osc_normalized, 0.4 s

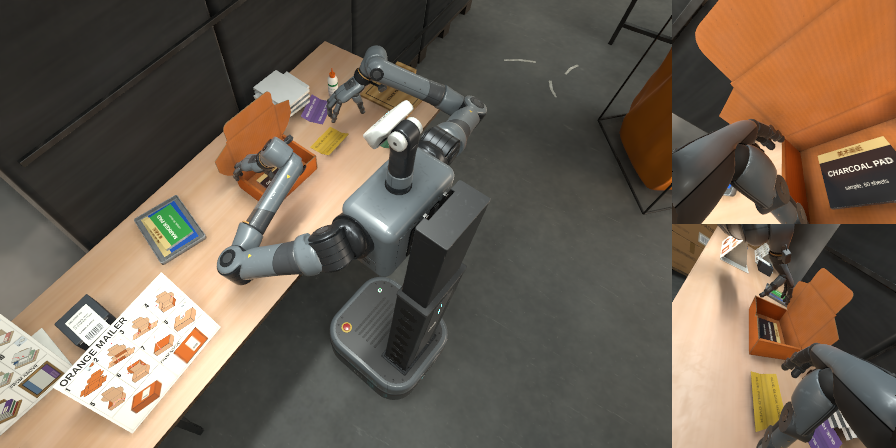R 474 -285 1055, -1 1 -100, 55 84 0, 94, tips 16 -9 123, 29 102 125, 6 102 124, -18 102 121. L 541 97 1018, 2 -1 -100, -94 -35 -2, 96, tips 17 17 120, 29 -110 122, 6 -111 123, -18 -110 119. Base. Camera -306 580 2237, 37 -36 -86, -74 -67 -4

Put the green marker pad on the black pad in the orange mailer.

[0.000, 0.000, 0.000, 0.000, 0.000, 0.000, -0.96, 0.000, 0.000, 0.000, 0.000, 0.000, 0.000, 0.000, 0.000, 0.000, 0.000, 0.000, 0.000, 0.016, 0.496, 0.035, -0.005, 0.012, 0.449, -1.00, 0.000, 0.064, -0.034, 0.009, -0.059, -0.035, 0.000, -0.058, -0.034, -0.008, -0.058, -0.033, 0.000, 0.000, 0.000]
